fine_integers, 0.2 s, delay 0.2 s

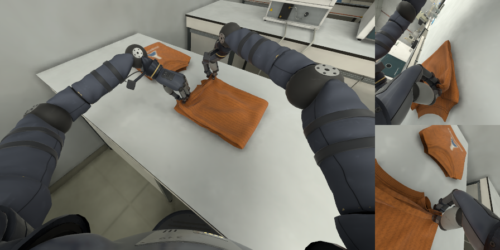R 743 -59 56, 4 -27 -96, 70 69 -16, 0, tips 15 40 124, 24 54 126, 4 57 127, -13 47 122, -28 49 109. L 564 71 57, 14 -27 -95, 30 93 -22, 0, tips 14 -45 122, 20 -58 125, 4 -53 124, -12 -51 122, -27 -52 109. Base. Head 5 52. Camera 125 6 457, 61 5 -79, 9 -100 0
74282,-5870,5619,11282,27597,-3501,2,1494,4033,12351,2360,5393,12603,410,5676,12722,-1300,4678,12199,-2799,4869,10937,56385,7142,5743,4197,29048,-3788,0,1409,-4454,12178,1964,-5824,12537,435,-5292,12401,-1230,-5062,12163,-2750,-5200,10919,0,0,0,889,9075

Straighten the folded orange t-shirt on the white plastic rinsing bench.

74187,-5816,3829,11036,27788,-4049,0,1965,7336,10618,1899,3384,11671,497,4251,12000,-1299,4669,12198,-2788,4865,10937,56446,7082,3751,4504,29067,-3990,0,1906,-7196,10662,1966,-3709,11625,452,-4649,12030,-1231,-5125,12162,-2743,-5195,10919,0,0,-1,867,9073
